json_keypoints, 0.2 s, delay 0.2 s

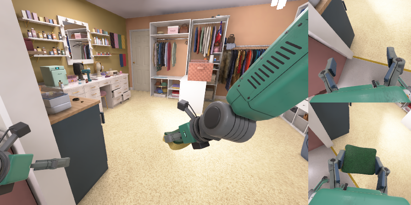R 490 -196 150, 75 13 -65, 17 -98 0, 71. L 486 216 129, 75 -13 -65, -17 -98 0, 116. Base. Head -14 20. Camera 135 -22 420, 91 -23 -35, -24 -97 0
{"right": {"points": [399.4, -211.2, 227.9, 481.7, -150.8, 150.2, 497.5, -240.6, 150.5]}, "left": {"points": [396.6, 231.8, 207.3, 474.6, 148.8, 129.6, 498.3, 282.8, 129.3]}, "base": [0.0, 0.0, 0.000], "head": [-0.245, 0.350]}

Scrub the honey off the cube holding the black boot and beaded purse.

{"right": {"points": [397.7, -210.9, 228.5, 480.4, -150.9, 151.1, 495.9, -239.6, 151.4]}, "left": {"points": [394.9, 232.2, 207.7, 473.2, 149.3, 130.1, 496.9, 283.2, 130.1]}, "base": [69.9, 19.6, -0.003]}
